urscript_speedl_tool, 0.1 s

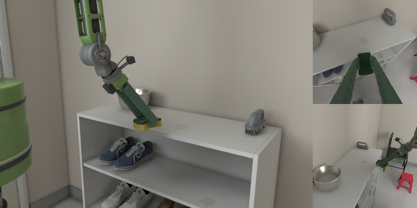R -36 293 1005, 49 77 41, 65 -1 -76, 41. Camera 1224, 0 23 97, 100 0 0

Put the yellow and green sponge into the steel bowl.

speedl(in_tool([0.132, -0.183, 0.004, 0.14, -0.19, -0.25]), a=5)
rq_move(185)
